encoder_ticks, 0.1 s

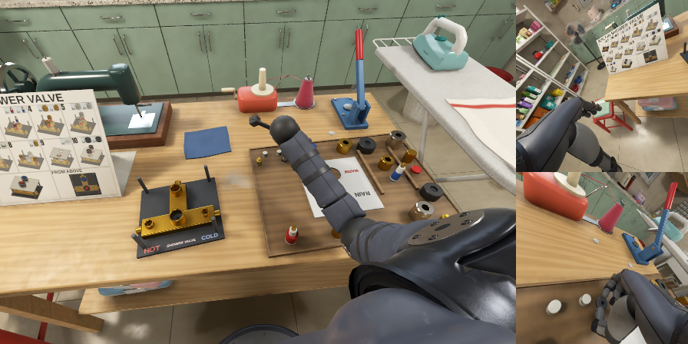R joints 20 22 -3 94 -10 -95 59, 548 -413 8, 0 0 -100, 46 -89 0, 9, tips 18 29 106, 18 63 108, 6 43 69, -10 40 61, -21 39 56. L joints -36 62 85 133 85 -105 23, 291 466 314, 0 0 -100, -98 -18 0, 96, tips 15 12 123, 21 -106 124, 4 -106 125, -13 -107 122, -28 -104 102. Torso joints 646. Base. Head -30 50. Camera 116 -38 593, 56 -32 -77, -50 -87 0
2271,2295,2008,3117,1929,970,2725,9,18,29,106,18,63,108,6,43,69,-10,40,61,-21,39,56,1634,2757,3019,3566,3018,854,2312,96,15,12,123,21,-106,124,4,-106,125,-13,-107,122,-28,-104,102,646,0,0,2048,1706,2617

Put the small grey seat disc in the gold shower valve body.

2278,2359,1941,3115,1994,963,2793,6,18,30,105,18,59,107,6,44,67,-10,41,60,-21,40,54,1634,2757,3019,3567,3018,854,2312,96,15,12,123,21,-106,124,4,-106,125,-13,-107,122,-28,-104,102,647,0,0,2048,1706,2617
